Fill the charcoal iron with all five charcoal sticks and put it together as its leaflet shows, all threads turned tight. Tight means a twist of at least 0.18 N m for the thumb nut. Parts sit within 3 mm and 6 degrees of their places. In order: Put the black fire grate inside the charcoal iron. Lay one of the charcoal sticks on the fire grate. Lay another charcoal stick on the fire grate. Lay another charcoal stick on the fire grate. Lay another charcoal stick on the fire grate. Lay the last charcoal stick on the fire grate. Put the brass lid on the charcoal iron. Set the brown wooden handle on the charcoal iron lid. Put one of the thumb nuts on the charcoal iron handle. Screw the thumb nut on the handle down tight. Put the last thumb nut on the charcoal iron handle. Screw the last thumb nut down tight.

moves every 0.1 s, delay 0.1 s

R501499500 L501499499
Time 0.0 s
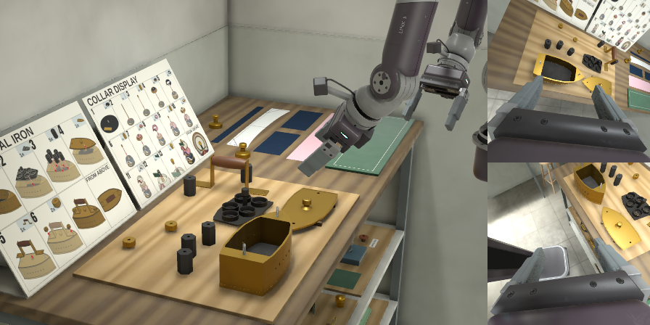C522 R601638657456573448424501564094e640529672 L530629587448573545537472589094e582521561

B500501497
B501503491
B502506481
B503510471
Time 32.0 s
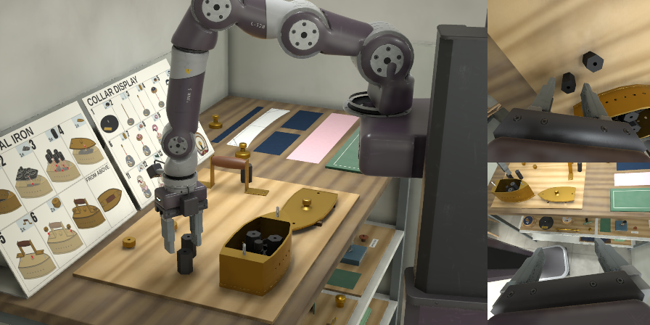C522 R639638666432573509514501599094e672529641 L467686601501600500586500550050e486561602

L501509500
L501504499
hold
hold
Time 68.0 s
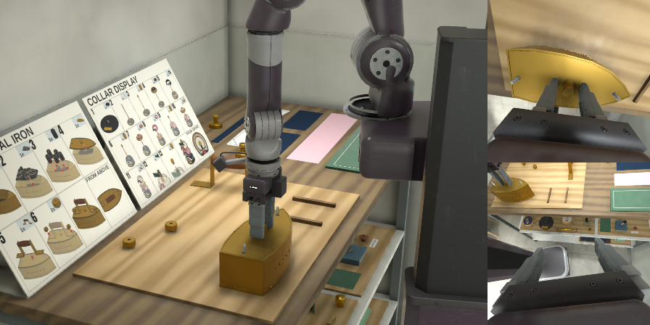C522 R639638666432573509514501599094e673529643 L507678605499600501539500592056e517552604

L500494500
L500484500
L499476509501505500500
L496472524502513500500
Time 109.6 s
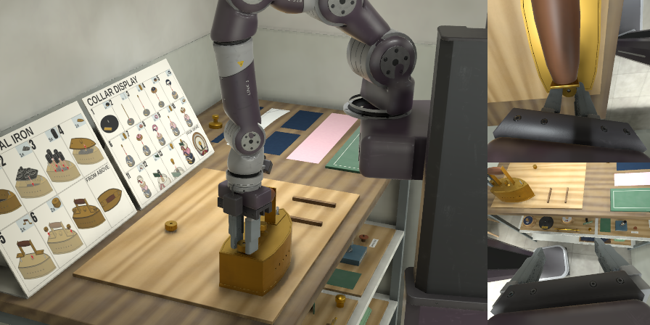C522 R639638666432573509514501599094e672529641 L498677584500600500571500429026e499550584

L500500500501553500500
L500500500501553500500
Re500500499 L500500500501554500500e497500499
L500500500501554500500
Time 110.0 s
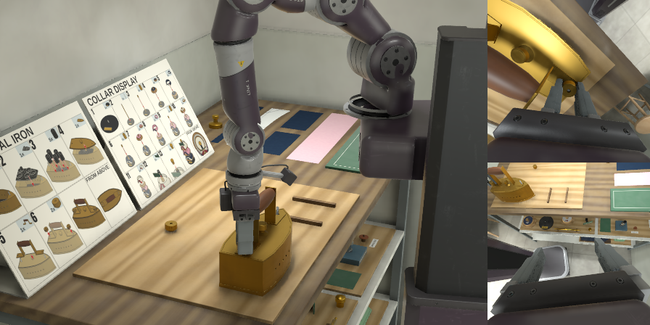C522 R639638666432573509514501599094e672530641 L498677583500600500499500400026e499550584

L500500500501554500500
L500500500501554500500
L500500500501553500500
L501500500501553500500
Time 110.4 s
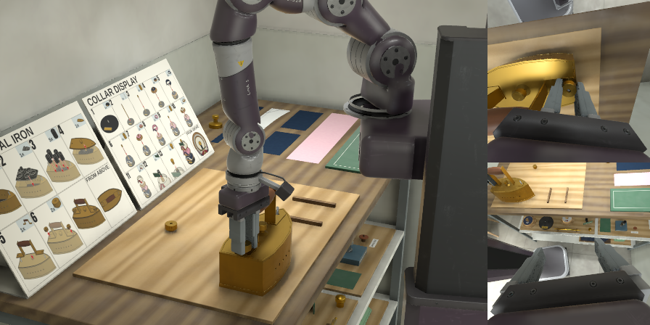C522 R639638666432573509514501599094e672530641 L498677583500600499426500432026e498550584

L501500500501554499500
L501500500501554499500
L501500501501553499500
L501500500501553499500
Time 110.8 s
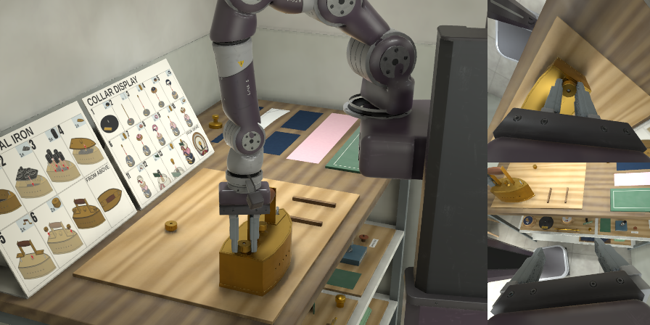C522 R639638666432573509514501599094e672530641 L498677583500600499400500507026e498550584

L501500500501551499500
L501500500501544499500
L501500500501534500500
L501500500501519500500
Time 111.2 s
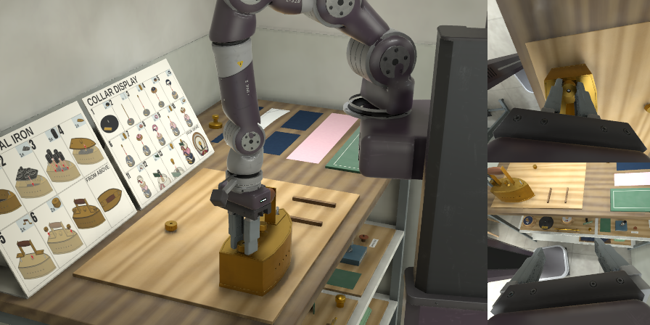C522 R639638666432573509514501599094e672530641 L498677583500600499431500573026e498550584

hold
L501500500500501500500
hold
hold
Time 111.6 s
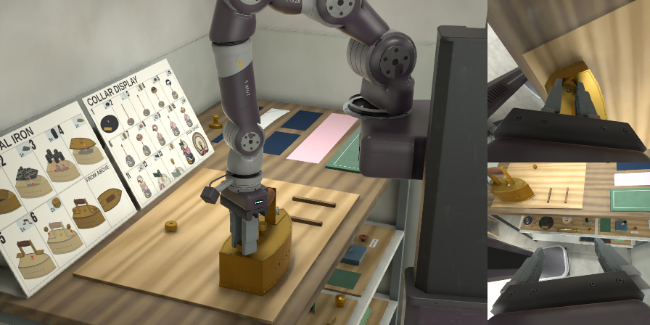C522 R639638666432573509514501599094e672530641 L498677583500600499445500583026e498550584

L501500500500487500510
L501500500500472500508
L501499500500461500500
L500499500500453500500
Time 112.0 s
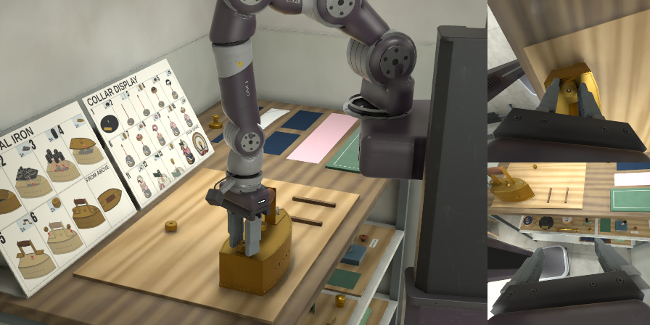C522 R639638666432573509514501599094e672530641 L498677583500600500430500571034e498550584

L500499500499450500500
L501499500499449500500
L501499500500449500500
L501499500500449500500
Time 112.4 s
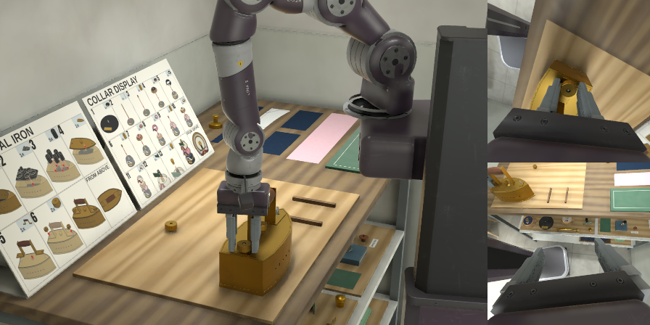C522 R639638666432573509514501599094e672530641 L498677583500600499400500505034e498550584

L501499500500449500500
L501500500500450500500
L501500500500449500500
L501499500499449500500
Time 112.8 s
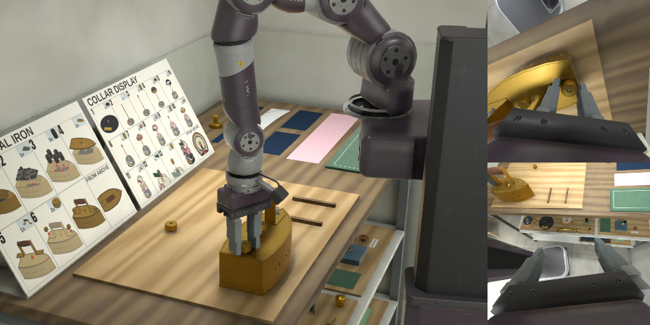C522 R639638666432573509514501599094e672530641 L498677584500600500425500434034e499550584

Re500500499 L500499500499449499500e497499499
L500499500500449500500
L501499499500449500500
L502499499500449500500
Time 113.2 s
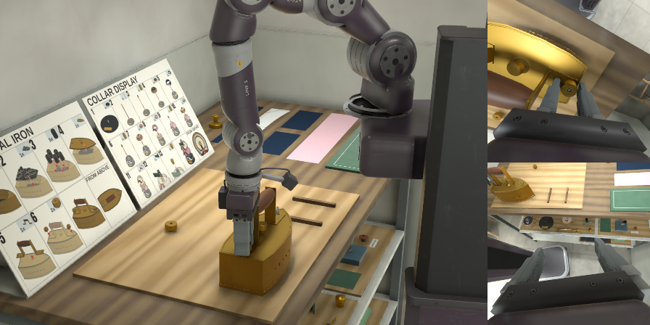C522 R639638666432573509514501599094e672530641 L498677584500600500492500400034e498550584

L501499500500449500500
L500499500499449500500
L500500500499449500500
L501500500500449500500
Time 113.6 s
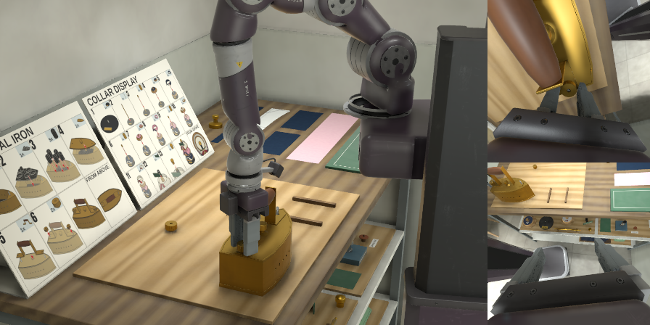C522 R639638666432573509514501599094e672530641 L498677583500600500564500423034e498550584

L501499500500450500500
L501499500499449500500
L501499500499449500500
L500499500500451501500
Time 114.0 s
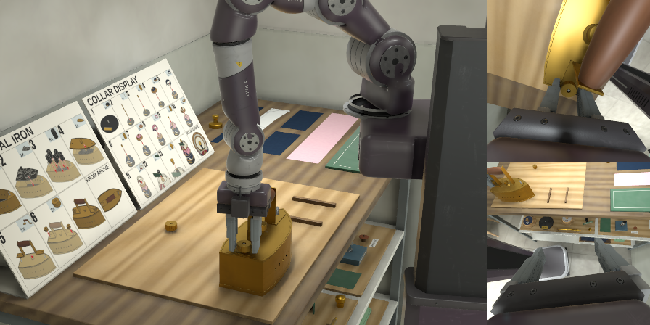C522 R639638666432573509514501599094e672530641 L498677584501600500599499490034e498550584

L500499500500458501500
L501499499500467500500
L501499500500482500500
L501500500500494500500
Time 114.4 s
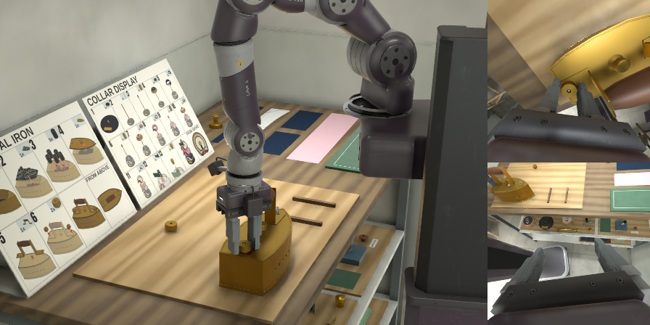C522 R639638666432573509514501599094e672530641 L498677583500600500586500551034e499550584

hold
hold
Re500500499 L501499500500513500483e496500499
L501499500500528500500
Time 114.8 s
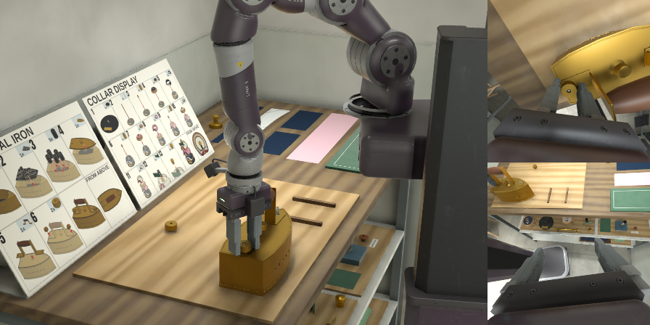C522 R639638666432573509514501599094e672530641 L498677583500600500583500555034e499550584

L501499500500540500500
L501499500500548500500
L501499500501551500500
L501499500501552500500
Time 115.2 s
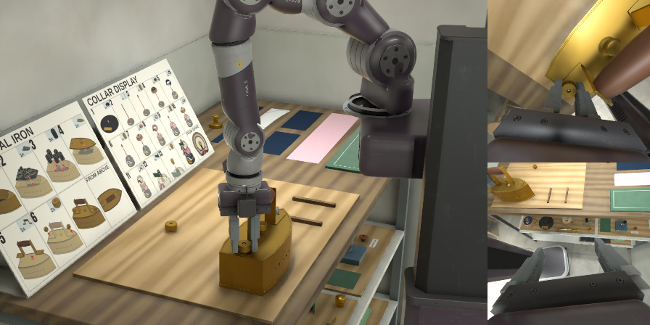C522 R639638666432573509514501599094e672530640 L498677584500600500600500503027e498550584

L501499500501551500500
L501499500501552500500
L501499500501551500500
L501499500500551500500
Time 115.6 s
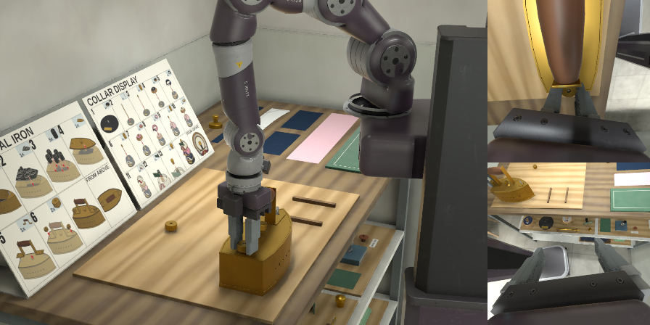C522 R639638666432573509514501599094e672530640 L498677584500600500573500432027e498550583

L500499500500552501500
L500499500501551501500
L500499500501551500500
L500499500501550500500
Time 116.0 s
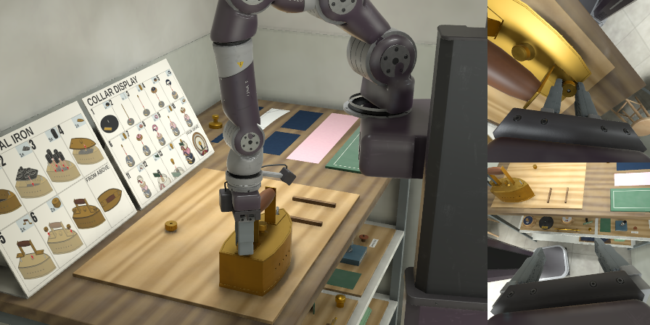C522 R639638666432573509514501599094e672530640 L498677583500600500504500400027e499550584

Re500500499 L500499500501544500500e497500499
L500499500501535500500
L501499500501529501500
L501499500501526501500
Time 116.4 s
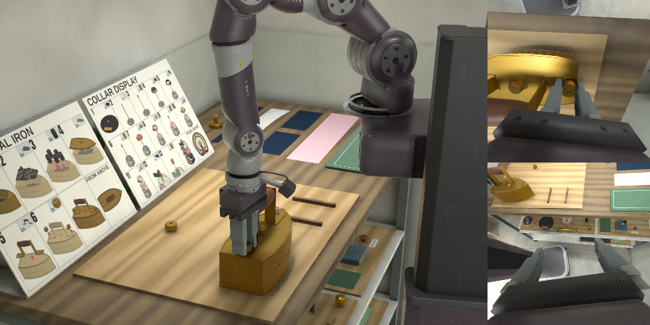C522 R639638666432573509514501599094e672530640 L498677583501600500443500418027e498550584

L501499500500525500500
L501499500500525500500
L501499500500525500500
L501499500501524500500
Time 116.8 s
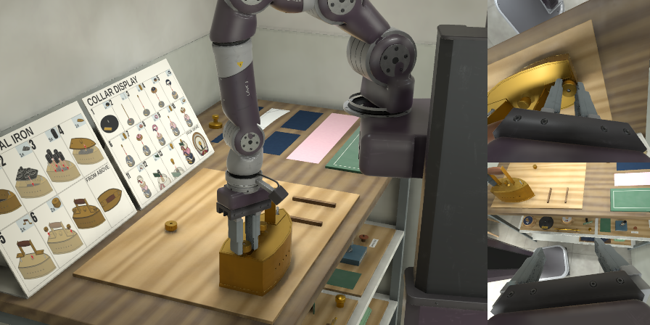C522 R639638666432573509514501599094e672530640 L498677583500600500416500446026e498550584

L501499500501519500500
L501499500500493500500
hold
hold
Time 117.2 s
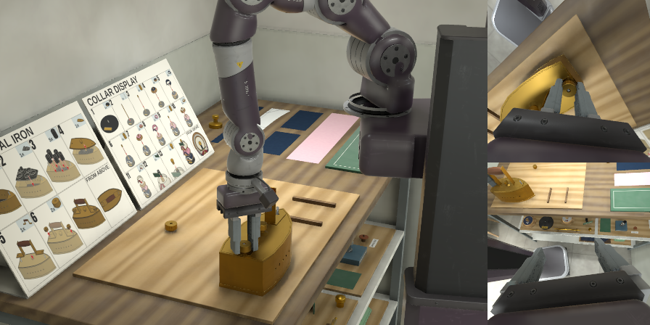C522 R639638666432573509514501599094e672530640 L498677583500600500408500461026e498550584

hold
hold
L501499500499499500514
hold
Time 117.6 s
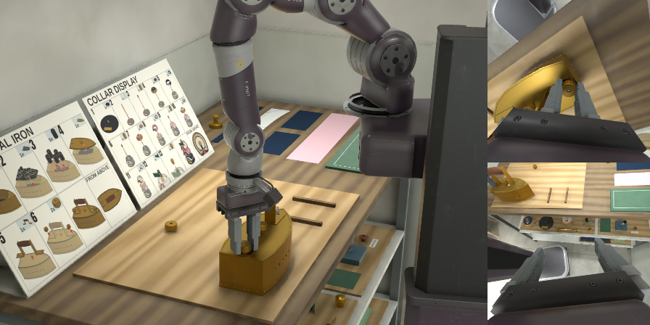C522 R639638666432573509514501599094e672530640 L498677583500600500410500457026e498550584

L501499500500500500500
hold
hold
hold
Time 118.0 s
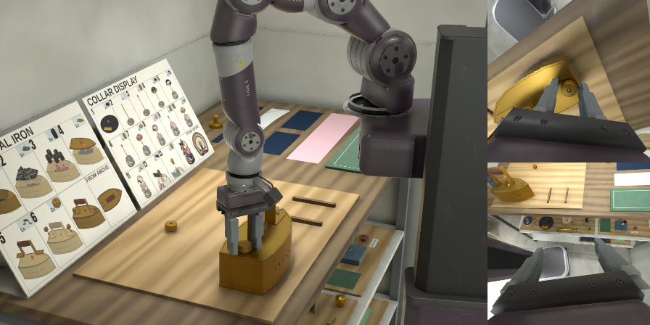C522 R639638666432573509514501599094e672530640 L498677583500600500410500456040e498550584

Re500500501 Le505500502
L501496500
L501487500
Re500500501 L501475500500498500500e516477505
Re500500502 L499461501502494500500e532465509
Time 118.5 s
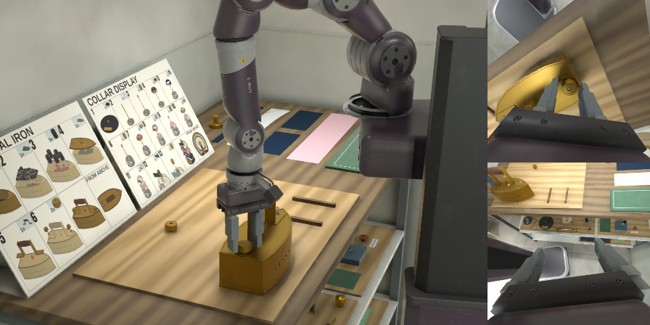C522 R639638666433573509514501599094e672530640 L498675584500600499410500456040e501548585

L498450504504490500500e537458510
L495445511506483499500e535457512
Re499501497 L489446519508476498500e518476508
Re499502497 L479466533510472496500e511481516
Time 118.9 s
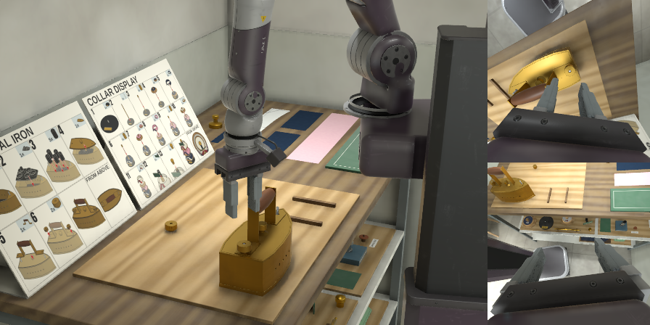C522 R639638666432573509514501599094e672529641 L497655586500600504418502443040e515531589

L471489544509470496500
L469512547507470495500
L470528546505471495500
L472535543502471495500
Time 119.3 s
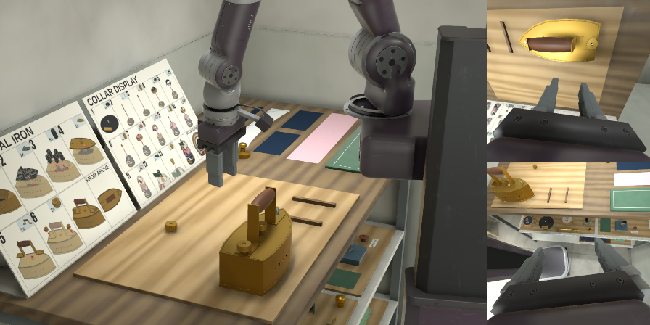C522 R639638666432573509514501599094e672530640 L486648603501599516450514414040e514529597

L473536541498471496500
L473536541494471497500
L473536542492472497500
L473536542492472498500
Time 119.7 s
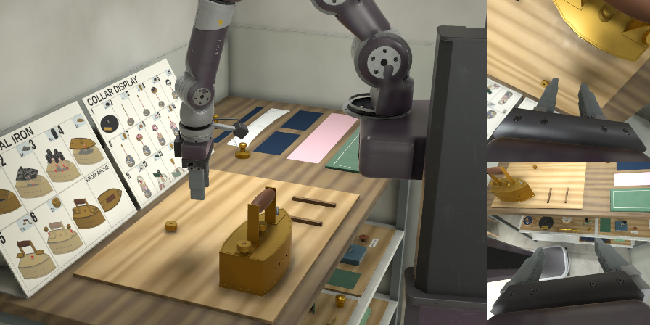C522 R639638666432573509514501599094e672530640 L474664621501599513492513401040e499543611

L473536541492473500500
L475533538493479501500
L479529533496487501500
L485522525498493501500
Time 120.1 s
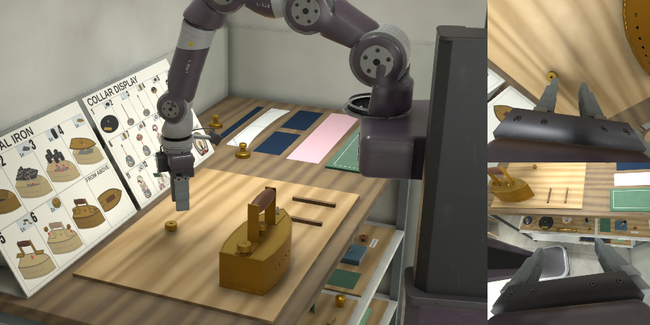C522 R639638666433573509514501599094e672530640 L462680638501600501529501404040e492560628

L490514516
L495506507
L500501501
hold
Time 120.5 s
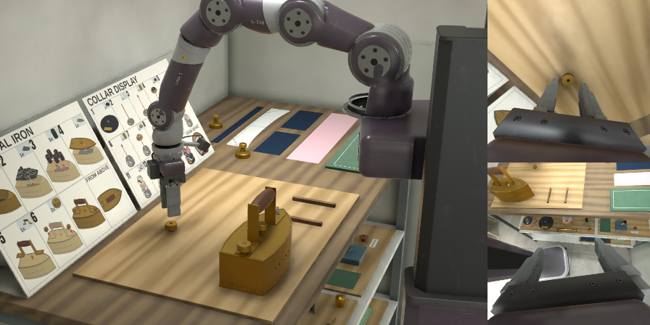C522 R639638666432573509514501599094e672530640 L457686646501600499535499406040e491570633

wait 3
L500499499
hold
L500499498
hold
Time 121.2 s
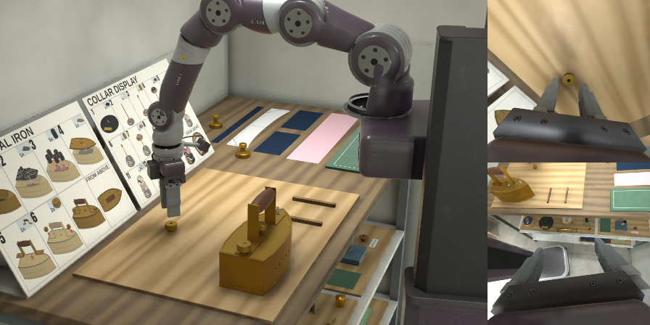C522 R639638666432573509514501599094e672530640 L457687646501600500535500406040e491570633

hold
hold
L501505500500500500506
L501511500
L501517499
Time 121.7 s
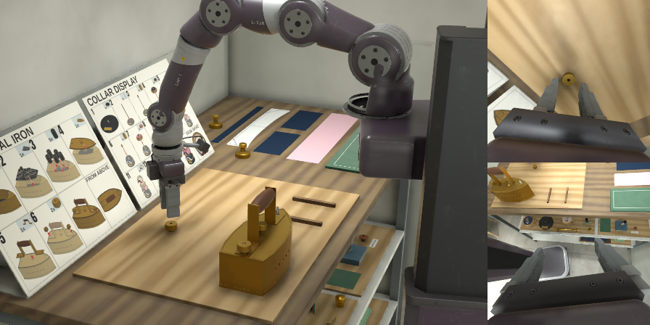C522 R639638666432573509514501599094e672530640 L457688646501600500535499406046e490571633

L501519499
L501516499
L501509499
L501503499
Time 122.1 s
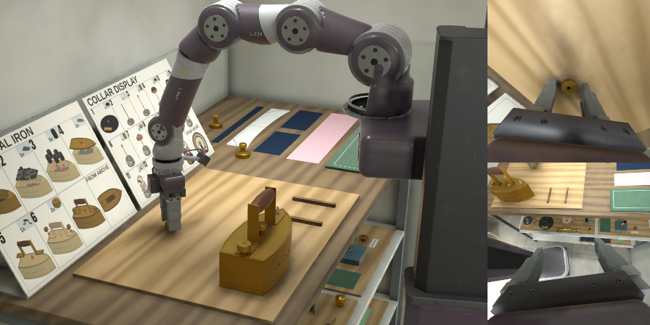C522 R639638666432573509514501599094e672530640 L457695646501600500535499406046e489578634

hold
hold
L501499499501500501471
hold
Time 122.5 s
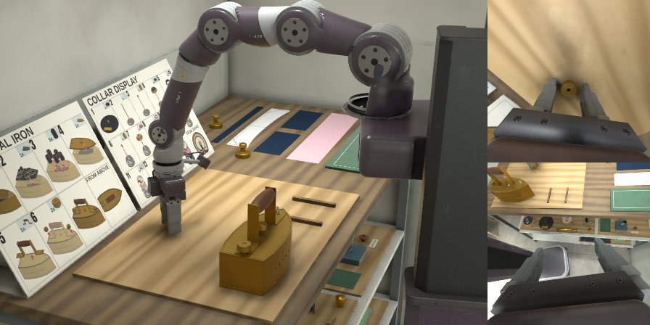C522 R639638666432573509514501599094e672530640 L457697646501600500535500406046e489579634

L500499499500500500500
hold
hold
hold
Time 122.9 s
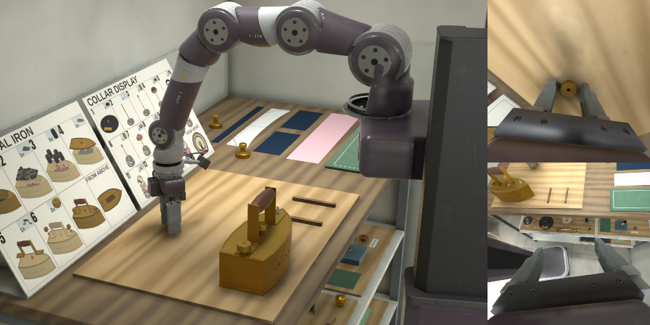C522 R639638666432573509514501599094e672530640 L457697646500600500535500406035e489579633

hold
hold
L501497500
L503489499
L507480497500498500500
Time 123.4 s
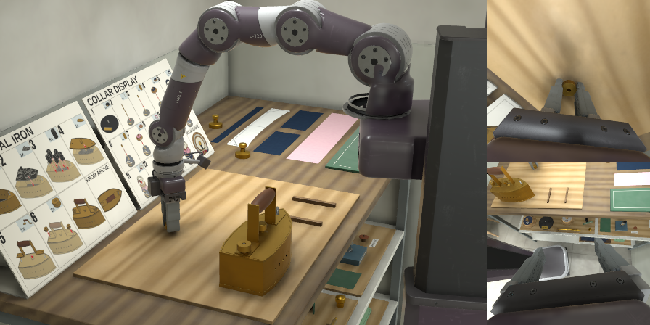C522 R639638666432573509514501599094e672530640 L457696646500600500535500406026e489579633

L522473492500493499500
L539469486500487499500
L549470482500481500500
L553472481499477500500
